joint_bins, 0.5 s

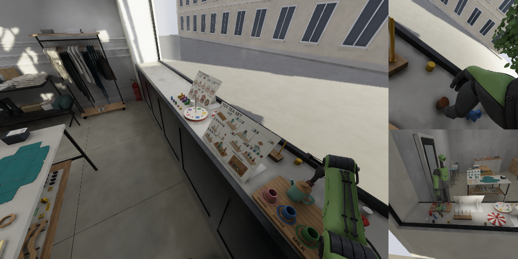R joints 41 23 62 -72 30, 659 -423 81, 0 0 -100, 76 -65 0, 49, tips 15 15 125, 24 79 126, 6 79 126, -10 40 66. Torso joints 822. Base. Camera 130 28 672, 73 26 -63, 34 -94 0

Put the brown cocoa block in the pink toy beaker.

128 128 124 132 127 130 128 128 128 128 128 128 128 128 128 128 128 128 128 128 128 128
